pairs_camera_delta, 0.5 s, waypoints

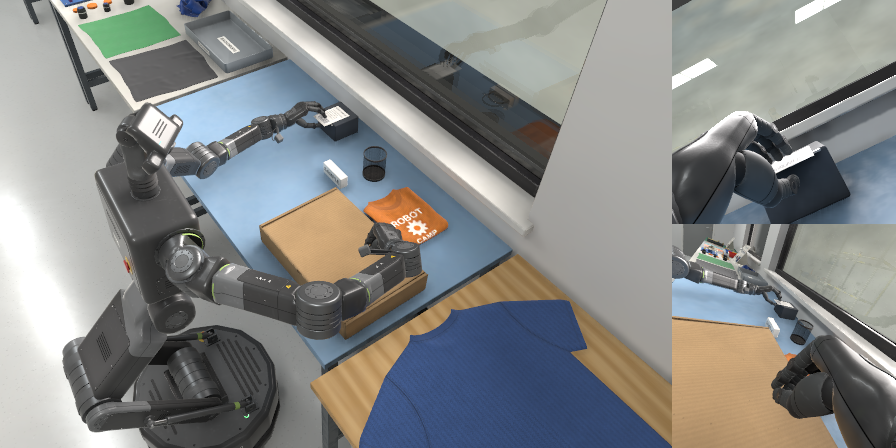R 94 61 1596, -33 37 87, 0 -92 40, 0, tips 15 41 124, 21 51 126, 4 50 125, -12 51 122, -27 53 109. L -57 -388 2136, 81 18 56, -45 80 40, 26, tips 15 -26 124, 21 -67 125, 4 -68 125, -13 -68 122, -28 -69 110. Base. Camera 1385, 1 -68 -74

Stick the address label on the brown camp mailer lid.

R: position x=-1 y=+0 z=+0 rotation rx=+0.3 ry=+0.6 rz=+0.6 grip=+1 thumb thumb_x=+1 thumb_y=+3 thumb_z=-1 index index_x=-1 index_y=-3 index_z=-1 middle middle_x=+0 middle_y=-1 middle_z=+0 ring ring_x=+0 ring_y=+1 ring_z=+0 little little_x=+0 little_y=+0 little_z=+0 | L: position x=+4 y=-1 z=+1 rotation rx=+0.0 ry=-0.2 rz=+0.0 grip=-9 thumb thumb_x=+0 thumb_y=-5 thumb_z=+0 index index_x=+0 index_y=+4 index_z=+0 middle middle_x=+0 middle_y=+5 middle_z=+0 ring ring_x=+0 ring_y=+5 ring_z=+0 little little_x=+1 little_y=+6 little_z=+0 | base forward=+0 left=+0 turn_left=+0.0
